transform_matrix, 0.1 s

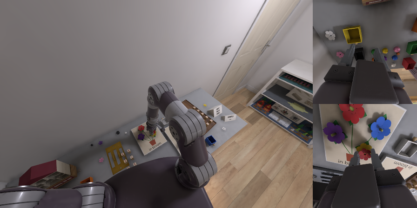R 402 -114 68, -1 0 -100, 70 -72 -1, 36. L 119 582 113, 0 0 -100, -7 -100 0, 58. Base. Head -17 50. Camera 15 -20 868, 62 -19 -76, -30 -96 0
right matrix: 0.719 0.695 -0.008 0.402 0.695 -0.719 0.002 -0.114 -0.004 -0.007 -1.000 0.068; gripper: 0.036
left matrix: 0.997 -0.075 0.004 0.119 -0.075 -0.997 0.000 0.582 0.004 0.000 -1.000 0.113; gripper: 0.058
base: 0.000 0.000 0.000
head: -0.300 0.869

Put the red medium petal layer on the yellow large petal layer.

right matrix: 0.719 0.695 -0.008 0.401 0.695 -0.719 0.002 -0.114 -0.004 -0.007 -1.000 0.063; gripper: 0.035
head: -0.298 0.869
